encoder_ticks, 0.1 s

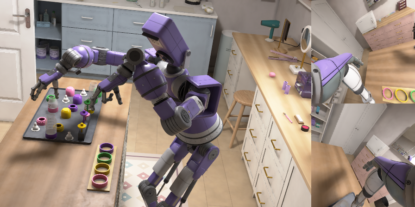R joints 111 50 -71 95 59 -68 37, 640 -211 243, 19 -1 -98, 97 15 19, 96, tips 15 -12 123, 24 105 124, 6 106 125, -10 40 66. L joints 118 42 -44 101 68 -113 44, 518 202 393, 0 0 -100, -100 0 0, 96, tips 15 12 123, 24 -105 124, 6 -106 125, -10 -41 66. Torso joints 439. Base. Camera 1128 1507 1155, -48 -75 -46, -86 49 10
3311,2615,1241,3127,2722,1276,2464,96,15,-12,123,24,105,124,6,106,125,-10,40,66,3390,2522,1542,3193,2816,757,2550,96,15,12,123,24,-105,124,6,-106,125,-10,-41,66,439,0,0,2048

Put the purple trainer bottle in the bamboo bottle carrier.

3338,2609,1219,3110,2773,1205,2493,96,15,-12,123,24,106,124,5,106,125,-10,39,67,3388,2522,1542,3194,2816,758,2550,96,15,12,123,24,-106,124,6,-106,125,-10,-41,66,440,0,0,2048
